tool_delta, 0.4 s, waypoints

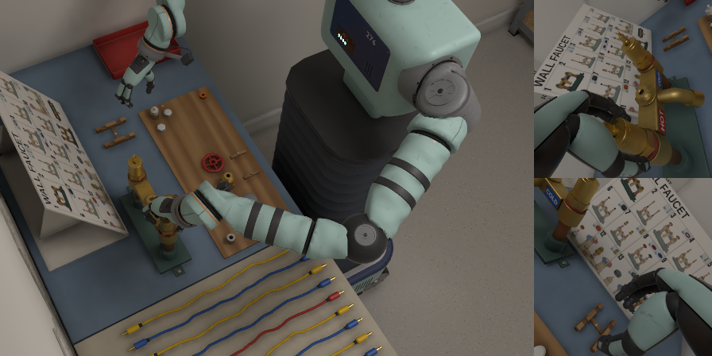R -180 1312 988, 0 100 -1, -76 -1 -65, 45, tips 12 10 104, 21 68 105, 5 68 105. L -88 1297 654, 0 100 0, 92 0 -40, 43, tips 13 -11 105, 21 -67 105, 4 -66 105. Base. Camera 1458, 8 86 51, 100 -9 0

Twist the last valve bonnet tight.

R500500500500500500501t500499500m500500500 L500500515500500480501t499499500i500500500m500499500 B500500500
